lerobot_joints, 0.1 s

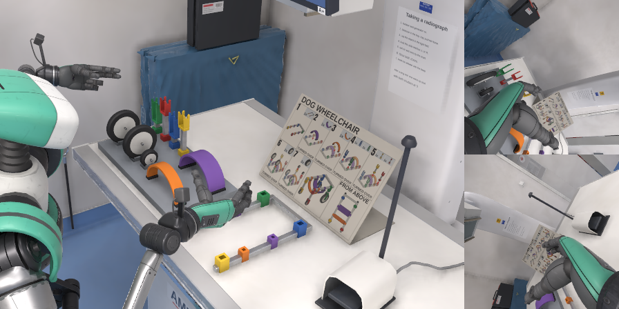R joints 31 44 -7 137 -128 47 -63, 493 -90 344, 28 95 11, 94 -25 -21, 96, tips 15 -12 123, 21 106 124, 4 106 125, -13 107 122, -28 104 102. L joints -1 27 92 138 89 -89 93, 276 477 357, 85 -53 6, -52 -80 31, 96, tips 15 12 123, 23 -106 124, 6 -106 125, -10 -40 66, -22 -39 60. Torso joints 217. Base. Camera 233 -1123 1066, 22 82 -52, 97 -23 5
{"right_j1.pos": 31.2, "right_j2.pos": 44.2, "right_j3.pos": -7.0, "right_j4.pos": 136.8, "right_j5.pos": -127.8, "right_j6.pos": 47.4, "right_j7.pos": -62.9, "right_grip.pos": 100, "right_thumb_x.pos": 15.0, "right_thumb_y.pos": -12.0, "right_thumb_z.pos": 123.1, "right_index_x.pos": 21.1, "right_index_y.pos": 105.6, "right_index_z.pos": 124.2, "right_middle_x.pos": 4.0, "right_middle_y.pos": 106.3, "right_middle_z.pos": 125.3, "right_ring_x.pos": -12.5, "right_ring_y.pos": 106.7, "right_ring_z.pos": 121.6, "right_little_x.pos": -28.1, "right_little_y.pos": 104.4, "right_little_z.pos": 102.2, "left_j1.pos": -0.8, "left_j2.pos": 27.0, "left_j3.pos": 92.4, "left_j4.pos": 138.4, "left_j5.pos": 88.9, "left_j6.pos": -88.6, "left_j7.pos": 92.5, "left_grip.pos": 100, "left_thumb_x.pos": 15.1, "left_thumb_y.pos": 12.3, "left_thumb_z.pos": 123.0, "left_index_x.pos": 23.3, "left_index_y.pos": -105.5, "left_index_z.pos": 124.3, "left_middle_x.pos": 6.2, "left_middle_y.pos": -106.1, "left_middle_z.pos": 125.3, "left_ring_x.pos": -10.3, "left_ring_y.pos": -40.3, "left_ring_z.pos": 66.3, "left_little_x.pos": -21.8, "left_little_y.pos": -39.3, "left_little_z.pos": 60.0, "t1.pos": 216.7, "forward.pos": 0.0, "left.pos": 0.0, "turn_left.pos": 0.0}

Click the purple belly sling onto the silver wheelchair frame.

{"right_j1.pos": 30.9, "right_j2.pos": 44.3, "right_j3.pos": -6.7, "right_j4.pos": 137.1, "right_j5.pos": -127.7, "right_j6.pos": 47.3, "right_j7.pos": -62.9, "right_grip.pos": 100, "right_thumb_x.pos": 14.9, "right_thumb_y.pos": -12.0, "right_thumb_z.pos": 123.1, "right_index_x.pos": 21.1, "right_index_y.pos": 105.6, "right_index_z.pos": 124.3, "right_middle_x.pos": 3.9, "right_middle_y.pos": 106.3, "right_middle_z.pos": 125.3, "right_ring_x.pos": -12.6, "right_ring_y.pos": 106.7, "right_ring_z.pos": 121.6, "right_little_x.pos": -28.1, "right_little_y.pos": 104.3, "right_little_z.pos": 102.2, "left_j1.pos": -0.7, "left_j2.pos": 26.9, "left_j3.pos": 92.6, "left_j4.pos": 138.5, "left_j5.pos": 89.1, "left_j6.pos": -88.7, "left_j7.pos": 92.6, "left_grip.pos": 100, "left_thumb_x.pos": 15.0, "left_thumb_y.pos": 12.0, "left_thumb_z.pos": 123.1, "left_index_x.pos": 23.1, "left_index_y.pos": -105.6, "left_index_z.pos": 124.3, "left_middle_x.pos": 6.2, "left_middle_y.pos": -106.2, "left_middle_z.pos": 125.3, "left_ring_x.pos": -10.3, "left_ring_y.pos": -40.3, "left_ring_z.pos": 66.2, "left_little_x.pos": -21.7, "left_little_y.pos": -39.4, "left_little_z.pos": 60.0, "t1.pos": 216.7, "forward.pos": 2.3, "left.pos": 3.1, "turn_left.pos": -2.3}
